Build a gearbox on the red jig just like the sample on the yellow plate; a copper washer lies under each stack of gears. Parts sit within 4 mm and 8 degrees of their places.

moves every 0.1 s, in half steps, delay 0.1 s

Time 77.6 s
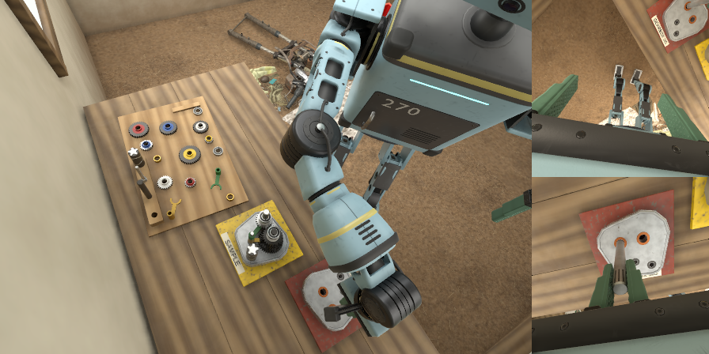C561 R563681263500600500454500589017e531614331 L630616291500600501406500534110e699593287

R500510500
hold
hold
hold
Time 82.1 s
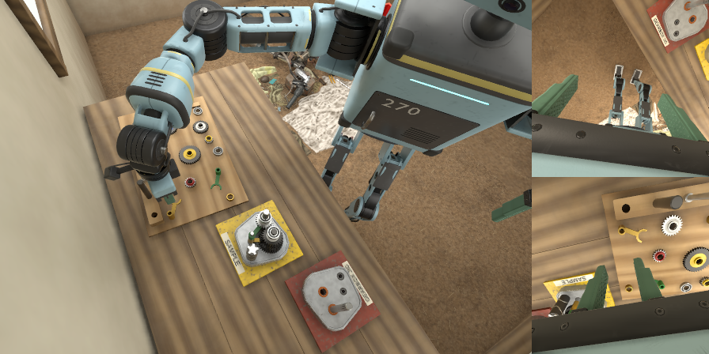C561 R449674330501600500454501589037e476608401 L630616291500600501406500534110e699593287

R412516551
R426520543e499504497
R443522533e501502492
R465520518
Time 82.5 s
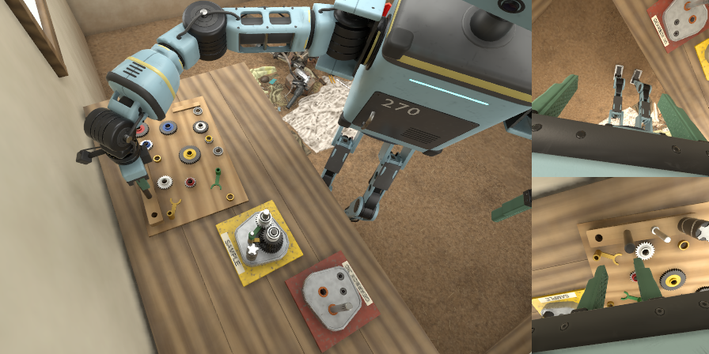C561 R432678340501600500454501589037e476609402 L629616291500600501406500534110e699594287

R484518508
R494514504
hold
hold
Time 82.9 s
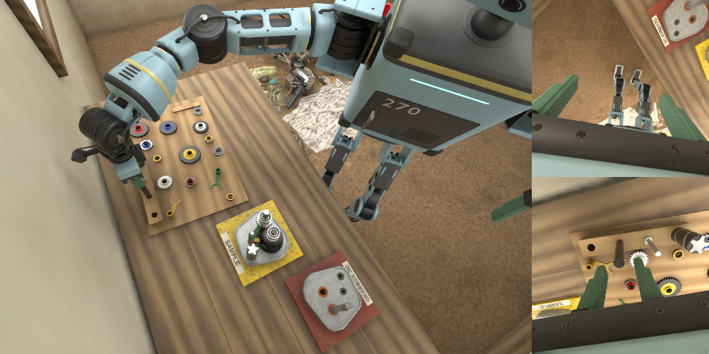C561 R428681342501600500454501589037e476610401 L629616291500600501406500534110e699593287

R503510499
R503520499
R500536500
R500548500
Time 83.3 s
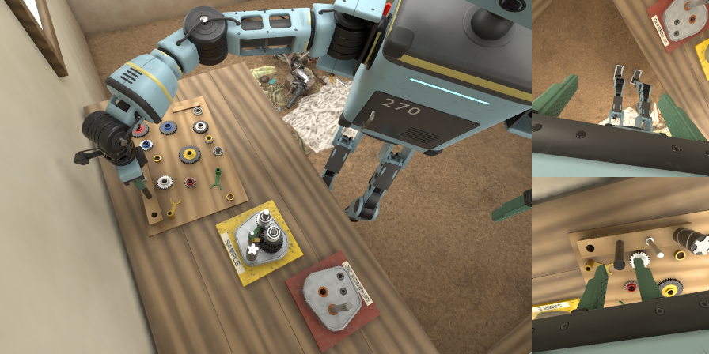C561 R428685342500600500454500589037e476612400 L630616291500600501406500534110e699593287

R500548500
R500540500
R500528500
R500518500
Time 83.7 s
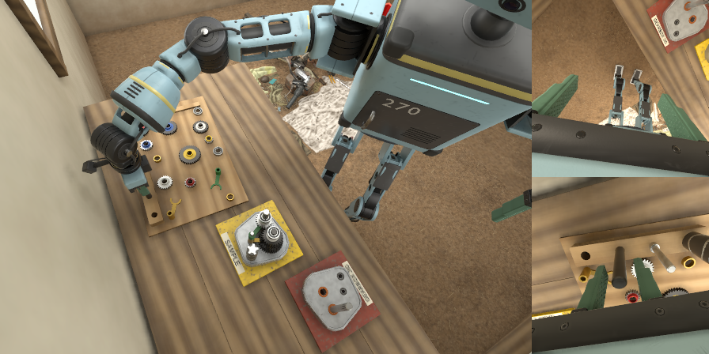C561 R428694342500600500454500589037e476615398 L629616291500600501406500534110e699593287

R500508500
hold
hold
R500500500500500500463
hold
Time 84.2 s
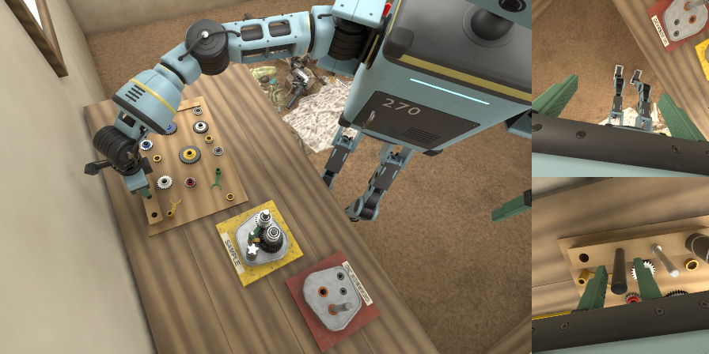C561 R428695342500600500454500589037e477616397 L630616291500600501406500534110e699593287

hold
hold
hold
hold
R500484500
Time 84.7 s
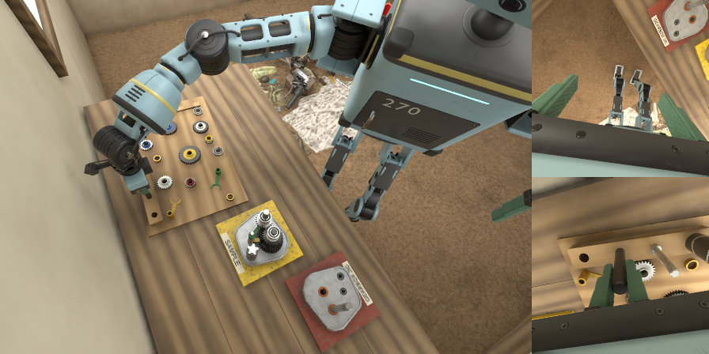C561 R428695342500600500454500589017e477616397 L630616291500600501406500534110e699593287

R501466498
R506450490
R518440477
R538450449
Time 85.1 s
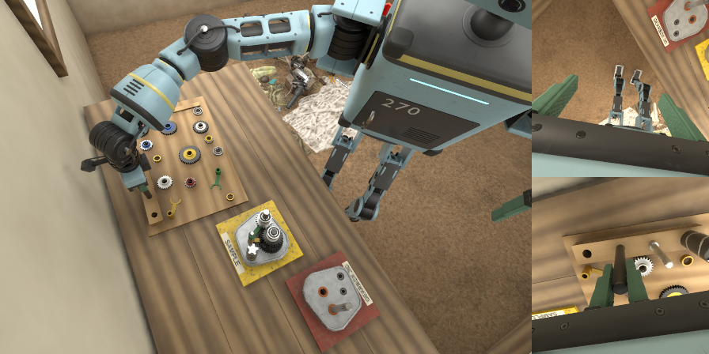C561 R429689342500600500454500589017e476614399 L629616291501600501406500534110e699593287

R555468429
R567480415
R569488416e510490448
R573492415
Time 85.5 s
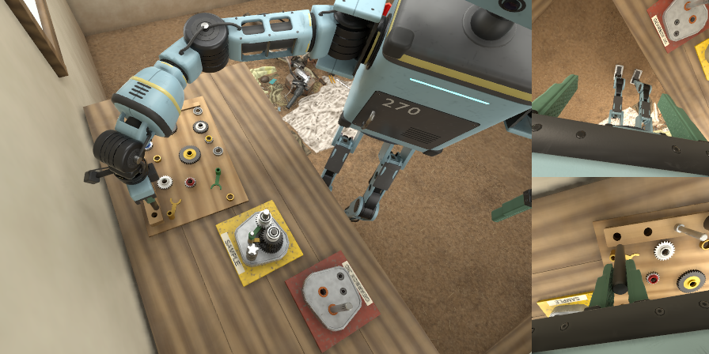C561 R442681325500600500454500589017e478610390 L629616291501600501406500534110e699593287

R574494418
R577496421
R580498425
R583498428
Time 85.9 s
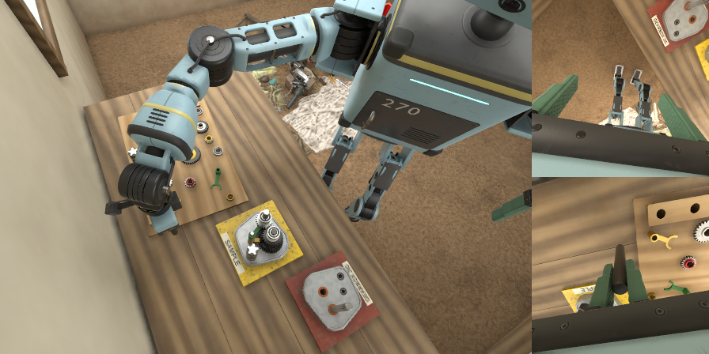C561 R458680307500600500454500589017e482610377 L629616291501600501406500534110e699593287

R586498433
R590496438
R595496442e528492447
R597498449
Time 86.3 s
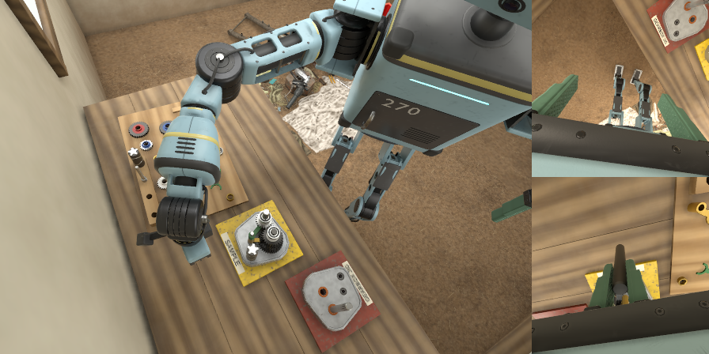C561 R475680294500600500454500589017e486610369 L629616291501600501406500534110e699593287

R599498454
R603496460
R605496465
R606498472
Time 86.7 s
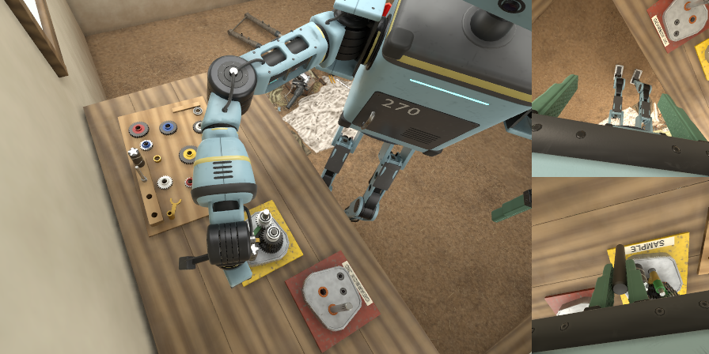C561 R497679283500600500454500589017e493609359 L629616291501600501406500534110e699593287

R606498478
R608498484
R609498486e537492463
R610498491e542492461
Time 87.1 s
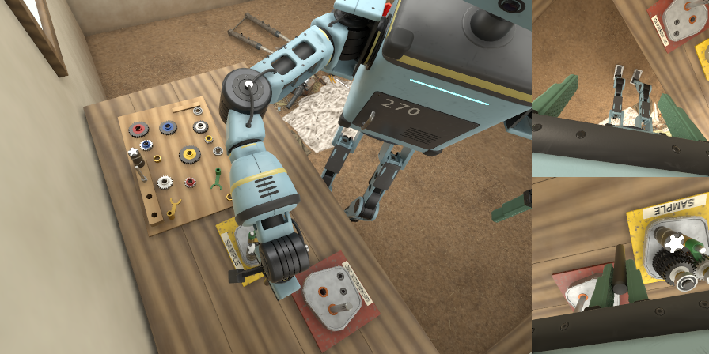C561 R521679278500600500454500589017e500609351 L629616291501600501406500534110e699593287

R611500493e543496464
R609502497
R606510500
R591510500
